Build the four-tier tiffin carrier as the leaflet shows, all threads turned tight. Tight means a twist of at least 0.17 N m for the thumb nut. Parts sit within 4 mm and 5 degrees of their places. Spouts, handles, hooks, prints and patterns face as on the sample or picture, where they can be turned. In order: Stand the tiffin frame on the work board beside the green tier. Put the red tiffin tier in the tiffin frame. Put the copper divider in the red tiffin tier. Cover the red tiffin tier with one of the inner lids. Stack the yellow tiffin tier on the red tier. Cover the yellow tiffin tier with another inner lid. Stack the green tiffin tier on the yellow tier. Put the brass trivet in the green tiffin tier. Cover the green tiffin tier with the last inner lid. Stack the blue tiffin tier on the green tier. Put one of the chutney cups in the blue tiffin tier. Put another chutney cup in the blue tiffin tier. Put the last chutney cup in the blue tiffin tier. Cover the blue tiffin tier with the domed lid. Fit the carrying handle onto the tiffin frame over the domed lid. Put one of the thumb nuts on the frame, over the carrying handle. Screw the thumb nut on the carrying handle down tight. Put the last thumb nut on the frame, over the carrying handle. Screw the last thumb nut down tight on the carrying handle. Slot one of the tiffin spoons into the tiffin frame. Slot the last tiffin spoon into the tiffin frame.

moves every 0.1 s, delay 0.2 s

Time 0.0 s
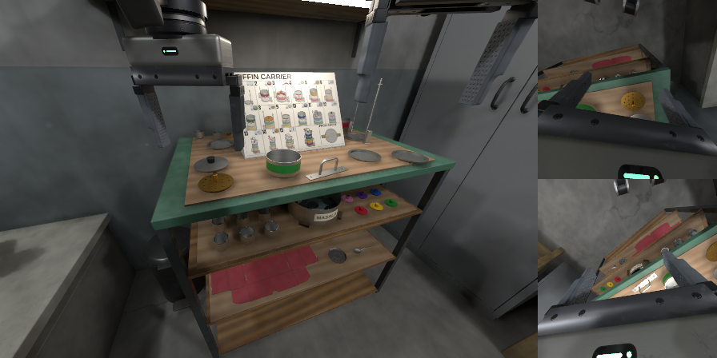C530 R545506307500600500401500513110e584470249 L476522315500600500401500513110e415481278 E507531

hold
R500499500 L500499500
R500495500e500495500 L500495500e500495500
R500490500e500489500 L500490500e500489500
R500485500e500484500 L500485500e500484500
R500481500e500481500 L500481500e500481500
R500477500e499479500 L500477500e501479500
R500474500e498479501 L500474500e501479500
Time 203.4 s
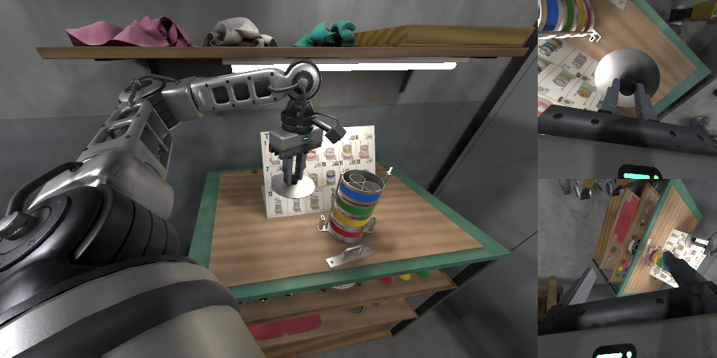C535 R577521209475585546434450556110e591526133 L519561339501600500415501448024e445521342 E549535

L545473496500502500500
L549481504500502500500
L550491513500503500500
L549499519500502500500
L544505522500501500500
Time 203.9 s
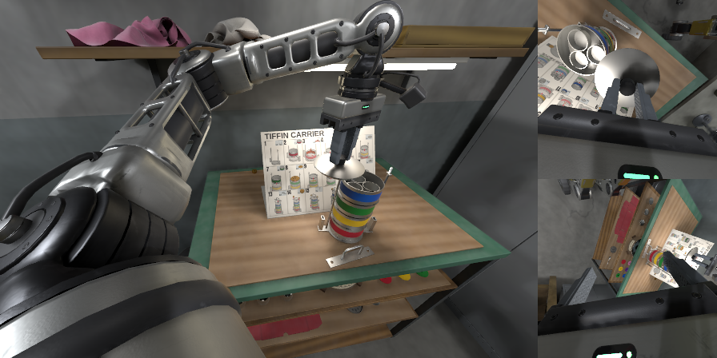C535 R577522209475585546434450556110e591526133 L544547336500600500413500451024e471509342 E549535

L537508521500501500500
L525507516
L515504511501501500500
L506502506
hold
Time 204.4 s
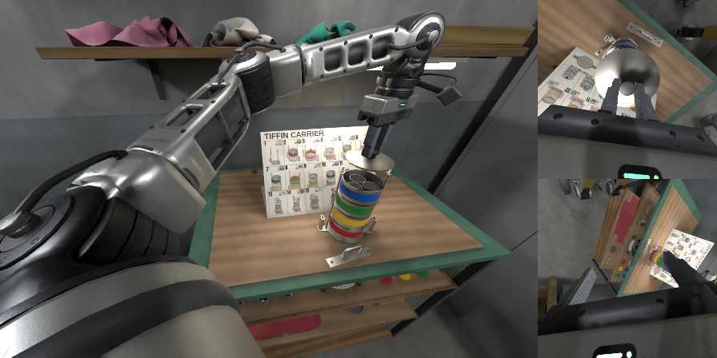C535 R577522209475585546434450556110e590526133 L564549345500600500412499453024e493509337 E549535

hold
hold
hold
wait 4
L500506500499500499500
L499514499498500499500
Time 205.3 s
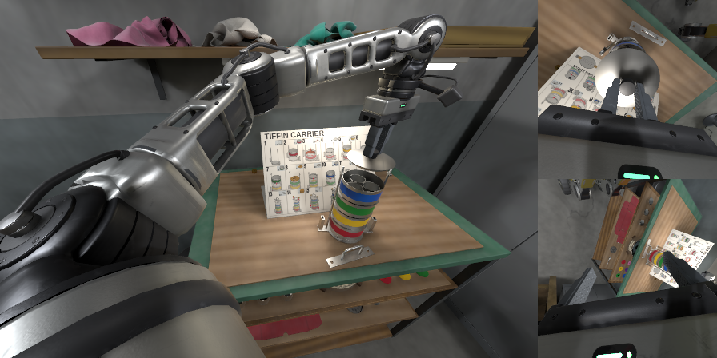C535 R577522209474585546434450556110e591526133 L565549346500600500411500454024e495510336 E549535

L499522500
L500527500499500500500
L500524500
L500519500
L500513500
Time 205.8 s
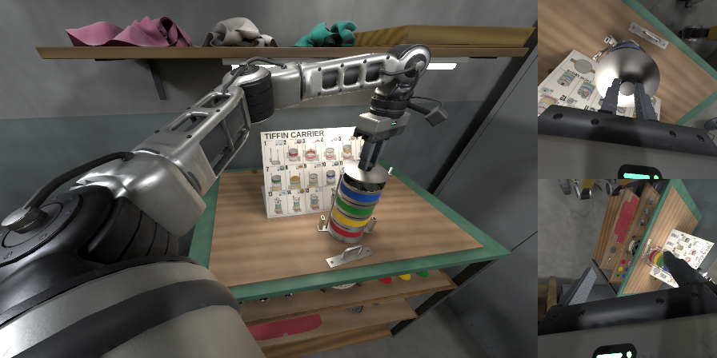C535 R577522209474585546434450556110e591526133 L564560346500600498411499454024e493514338 E549535

L500508499
L500504500
L500501500
hold
hold
L500501500500500500510
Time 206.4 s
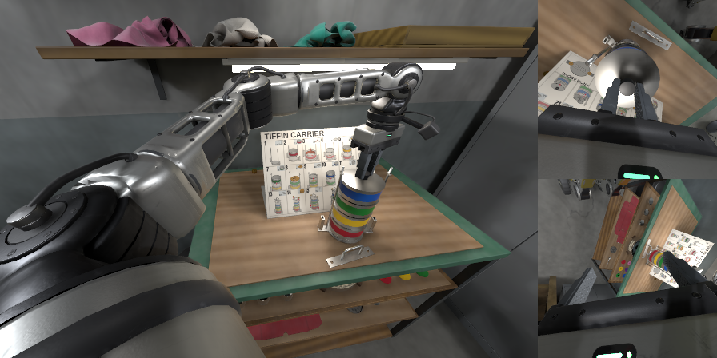C535 R577522209475585546434450556110e591526133 L564565346500600498412500453024e493517339 E549535

hold
hold
hold
L500499500
L500493500
L500486498e500491498
